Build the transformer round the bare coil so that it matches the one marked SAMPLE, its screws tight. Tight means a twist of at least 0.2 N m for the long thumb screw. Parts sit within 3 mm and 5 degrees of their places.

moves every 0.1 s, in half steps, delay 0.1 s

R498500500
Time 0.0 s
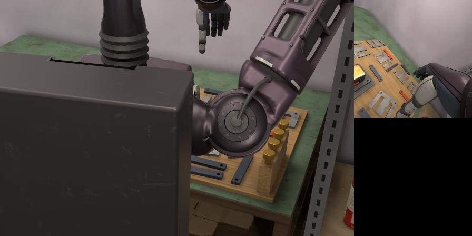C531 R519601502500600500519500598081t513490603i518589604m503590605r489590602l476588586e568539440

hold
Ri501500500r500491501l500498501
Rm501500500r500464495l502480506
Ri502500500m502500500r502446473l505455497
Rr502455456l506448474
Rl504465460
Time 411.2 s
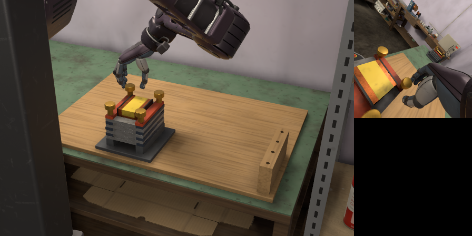C531 R475642528500600500401500513034t513515604i517560605m503564605r489564602l477566592e524583469

R492498437i500503500
R498498436
R514500457e532492470
R527500484
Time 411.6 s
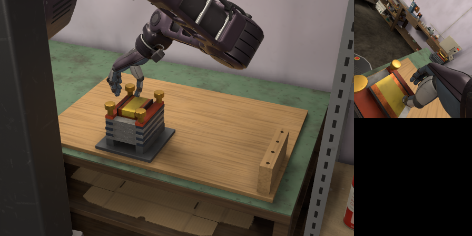C531 R474641515500600500401500513036t513515604i517563605m503564605r489564602l477566592e530585461

R523500515
R510500535
R505498546
R509500555r499496500
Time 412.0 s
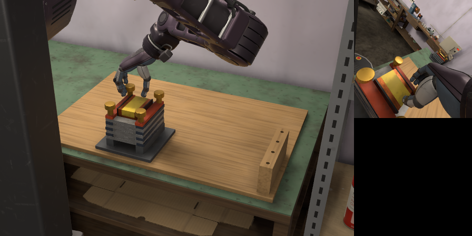C531 R477641520500600500401500512037t513515604i517563605m504565605r490570603l477566592e530583463

R511502555r499492499
R507500548m499493499r500496500
R488500529i499495500m500494499r500499500
R470500506i499493500m500499500r500501500
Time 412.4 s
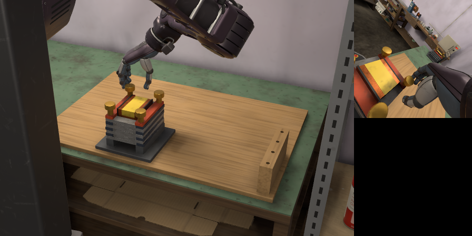C531 R478642529500600500401500512037t513515604i517566605m503563605r490563602l477566592e525583469

R465500474
R479498451i500499500
R490498435i500501500
R498500436
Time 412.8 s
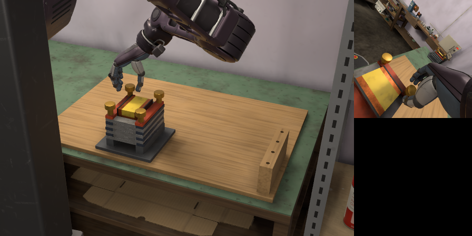C531 R473641520500600500401500513036t513515604i517563605m503563605r490564602l477566592e528584464

R514500459
R527500486
R523500513
R512500535
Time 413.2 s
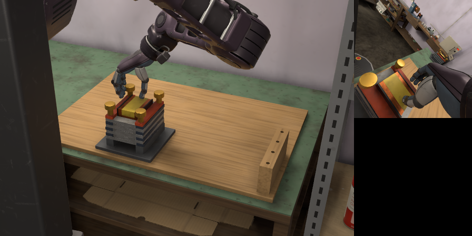C531 R478642516500600500401500512036t513515604i517564605m503563605r490565602l477566592e532583459

R505500546
R509500555
R511500555r499493499
R507500548m499493499
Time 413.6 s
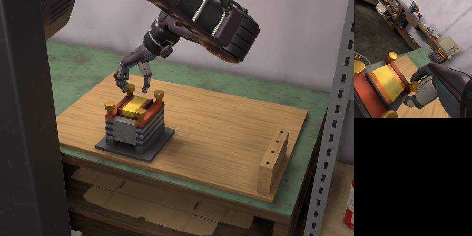C531 R478641525499600500401499512041t513515604i518569606m504568606r490564602l477566592e527583466

R488500529i499494499m499494499r500499500
R468500506i500492499m500499499
R465498474m500501500r500501501
R479498451i500500501
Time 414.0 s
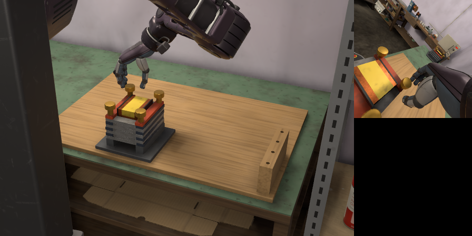C531 R474642527500600500401500512035t513515604i518562605m503563605r490564602l477566592e525584468

R492498435i500501500e534500460
R498500436i500501500
R514500457
R527500486
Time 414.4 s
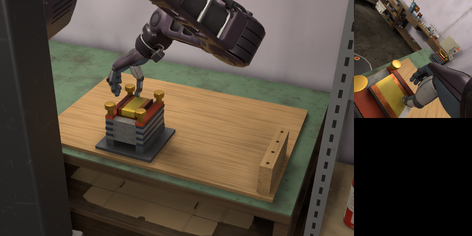C531 R475641515500600501401500513036t513515604i518563605m503564605r490564603l477566592e532584460

R523500515
R512500539
R505500550
R503500554r499495499
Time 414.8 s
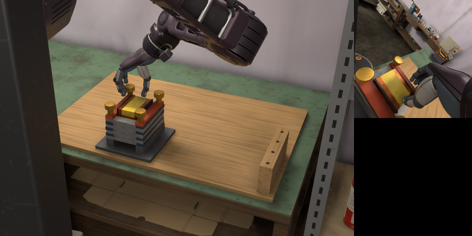C531 R477641520499600500401499512037t513515604i518563605m504566605r490569603l477566592e530583463

R490500539m499497500r499493499
R475500519m499494499r499498499
R477500485
R488500459m500499500r500501500
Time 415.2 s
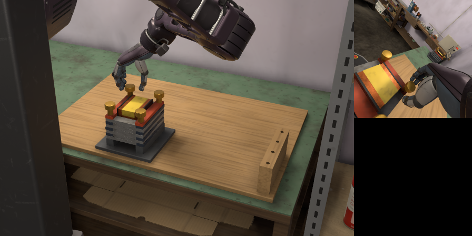C531 R474642524500600500401500512036t513515604i518564605m503563605r489563602l477566592e527584466

R510500463m500501500
R527498486m500501500
R523498513
R512500533
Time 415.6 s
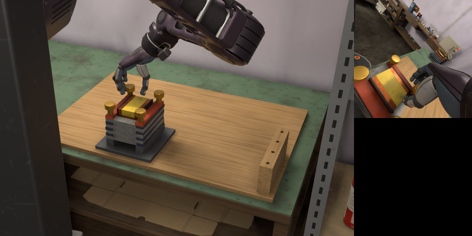C531 R477641519500600500401500512037t513515604i518563605m503565605r489569602l477566592e530583462

R506500536m500497500r500494500
R502502530m499493499r500496500
R487500519m500492499r500499500
R474500507m500494499
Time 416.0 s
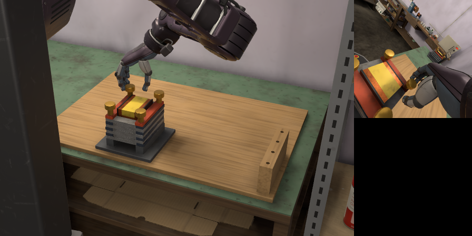C531 R477641526500600500401500512038t513515604i518567605m503564605r489563602l477566592e527583467

R476500501i499496500m500499500r500501500
Rm500501500
Ri500500501m500502500
Ri500501500
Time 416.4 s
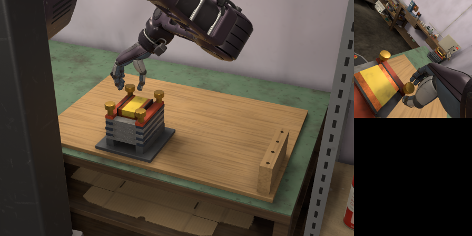C531 R474642526500600500401500513036t513515604i518563606m503563605r489564602l477566592e526584468

R498498500
R498494500
R496488500
R496478500
R498472500
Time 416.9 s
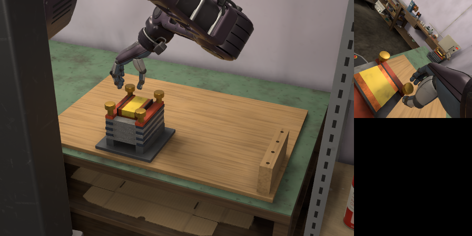C531 R474640526500600500401500513036t513515604i518564605m503563605r489564602l477566592e526583468

R498476498
R498484498
hold
hold
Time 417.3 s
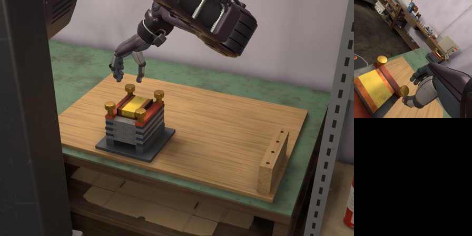C531 R474636526500600500401500512036t513515604i518564605m503563605r489564602l477566592e527582468

hold
Rt500499500i500501500
Rt500494501i500507501m500504501r500495498l500499500
Rt500485501i501513501m501513501r501481489l502487497
Rt500479500i502521500m501521501r502472472l505471484
Rt500480498i502519498m502522499r502475461l505469469
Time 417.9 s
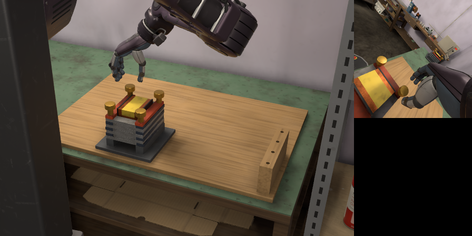C531 R474636526500600500401500513054t513506606i518573606m504571606r490552596l478558591e527582468

Rr501489467l503480465
Rm501507499r501497480l501494475
Rl500500489
Rr500500497
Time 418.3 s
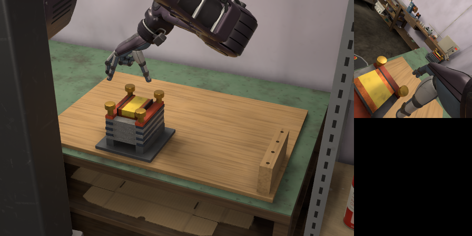C531 R474636526500600500401500513081t513490603i520588605m505589605r492534558l482532554e527582468

R502496496500498500500t500511501i500488500m500488500l500501497
R512494493500494500500
R529494486500488500500t500514501i500489500m500488500
R547494477500480500500t500511500i500490500m500488500e527482490
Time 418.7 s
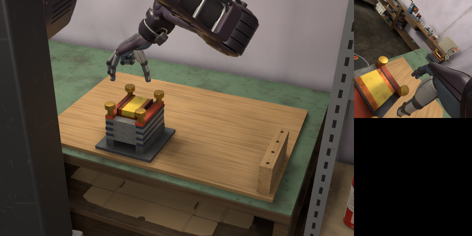C531 R475635525500600500401500511069t513498605i520578606m505581605r492534556l482533551e528581467

R558498471500476500500t500512500i500488500m500488500
R560502471500474500500t500511500m500488500
R552506475498478500500t500505500i500499500m500499500r500500499e523482491
R535506482498484500500t500502500i500498500m500497500e518480497
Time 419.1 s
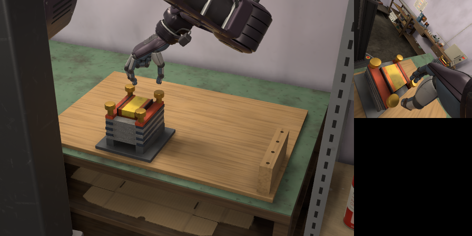C531 R488635519499600500400499492040t513512605i520565605m505566605r492534556l482533550e535577464

R519504491500492498500e510488499
R506502496500496498500t500506499i500494499m500494499r500500499l501500499e504496500
Rt500503500i500499500m500499500r500500501l501500500
Rt500509499i500496500m500496499r500500499l500500499
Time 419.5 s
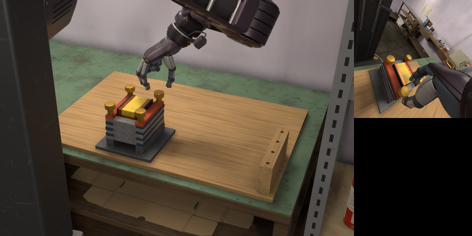C531 R492636518500600500401500486035t513515604i520562605m505563605r492534555l482533550e536575464

Rt500499500i500502500m500501500r500500501l500500501
hold
hold
R498506498t500503500i500498500m500499500
